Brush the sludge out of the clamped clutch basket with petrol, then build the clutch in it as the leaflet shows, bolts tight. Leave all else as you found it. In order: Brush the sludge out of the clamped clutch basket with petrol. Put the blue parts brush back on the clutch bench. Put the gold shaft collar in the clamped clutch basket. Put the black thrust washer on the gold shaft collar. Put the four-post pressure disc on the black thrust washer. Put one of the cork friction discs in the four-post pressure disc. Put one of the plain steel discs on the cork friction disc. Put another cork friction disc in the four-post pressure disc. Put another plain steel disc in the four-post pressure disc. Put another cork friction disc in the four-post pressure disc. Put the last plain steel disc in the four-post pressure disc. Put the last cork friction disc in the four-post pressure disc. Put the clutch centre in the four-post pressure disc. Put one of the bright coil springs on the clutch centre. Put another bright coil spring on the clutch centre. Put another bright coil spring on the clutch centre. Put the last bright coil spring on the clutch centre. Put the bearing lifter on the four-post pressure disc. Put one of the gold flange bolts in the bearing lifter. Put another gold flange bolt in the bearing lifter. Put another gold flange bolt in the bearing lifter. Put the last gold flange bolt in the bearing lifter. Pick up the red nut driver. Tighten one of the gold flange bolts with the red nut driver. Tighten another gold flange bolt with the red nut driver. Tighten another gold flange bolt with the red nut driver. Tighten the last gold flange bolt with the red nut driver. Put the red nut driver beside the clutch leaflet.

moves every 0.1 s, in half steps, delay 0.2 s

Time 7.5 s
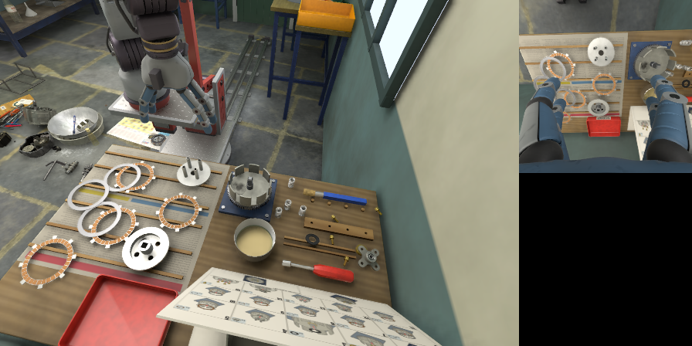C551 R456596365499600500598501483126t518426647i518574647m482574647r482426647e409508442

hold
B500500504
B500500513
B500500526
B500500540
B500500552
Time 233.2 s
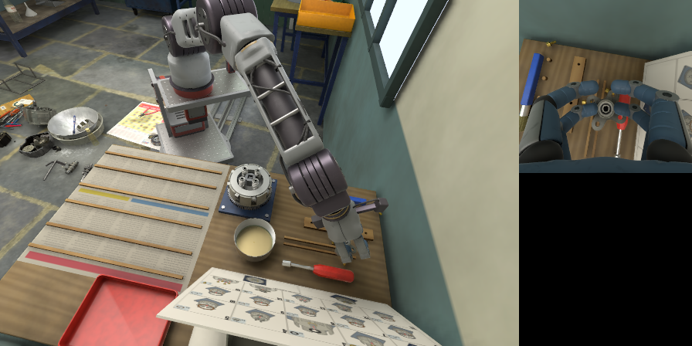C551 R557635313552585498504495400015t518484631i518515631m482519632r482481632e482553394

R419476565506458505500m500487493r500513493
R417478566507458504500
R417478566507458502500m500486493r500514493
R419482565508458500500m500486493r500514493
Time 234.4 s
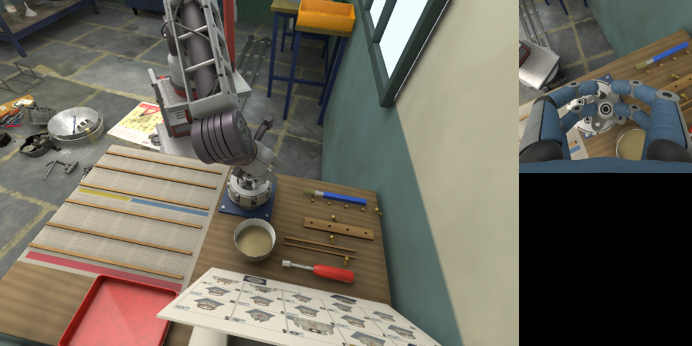C551 R507623356532580550582503443015t518484631i518515631m482518631r482482631e461528403

R497522503m500482491r500518490
hold
R500502500500498500500m500481490r500519490
Rr500519489
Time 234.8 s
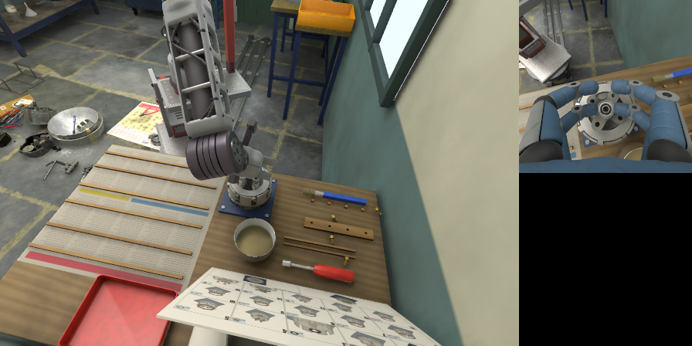C551 R500628361526574562592500461015t518484631i518515631m482518631r482482631e461532399

hold
Rm500480490r500520489
Rm500480489
Rr500521488
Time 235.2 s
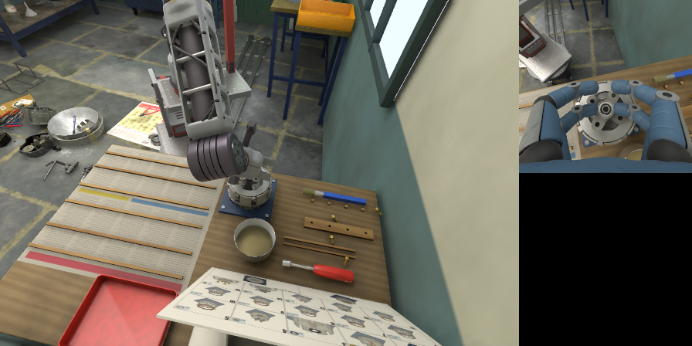C551 R500628361526574562593500462015t518484631i518515631m482518631r482482631e461532399

Rm500479489
hold
Rm500478488
R501504502501502502500r500522487
R501508502
Rr500523487
Rm500477487
Rr500523486
Rr500524486
Rt500498500i500503500m500479487r500522486
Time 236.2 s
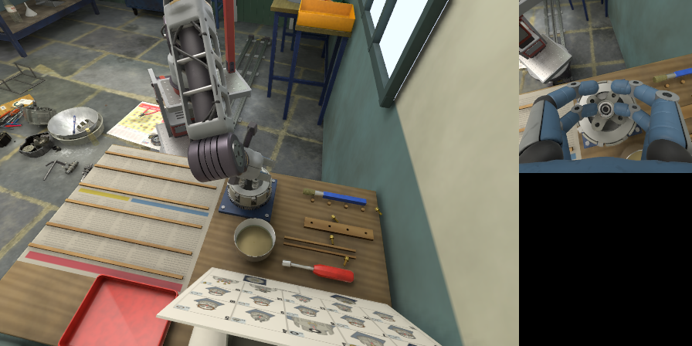C551 R500629361526574562592501461015t518484631i518515631m482518631r482482631e461533399

Rt500494500i500506500m500482488r500518487
Rt500492500i500508500m500486489r500515488
Ri500507500r500514489
Rm500488491r500513490
R500500500m500488492r500512491
Rm500489493r500511492
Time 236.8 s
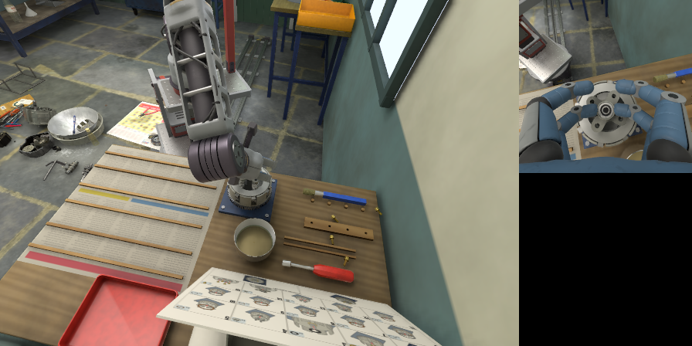C551 R500629361526574562592501461029t518477631i518522631m482519629r482481629e461533399

Rm500490494r500510494
Rm500491495r500510495
Rm500492496r500509496
Rm500493497r500508496
Rm500494498r500507497
Rm500495499r500506498
Rm500496499r500505499
Rm500497499r500504499
